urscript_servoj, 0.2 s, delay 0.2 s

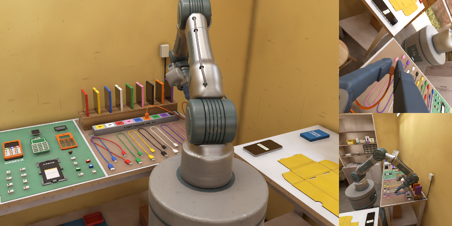R joints 0 46 85 -11 94 -48, 491 -49 115, -69 -20 -69, -62 66 43, 11. Torso joints 171. Base. Camera -764 212 622, 91 -11 -39, -11 -99 3
servoj([-0.0007, 0.8113, 1.4776, -0.1991, 1.6349, -0.8441])
rq_move(225)
set_torso([0.171])
set_base([0.000, 0.000, 0.0000])

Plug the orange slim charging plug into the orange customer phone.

servoj([0.0077, 0.7496, 1.3908, -0.0913, 1.6167, -1.1185])
rq_move(233)
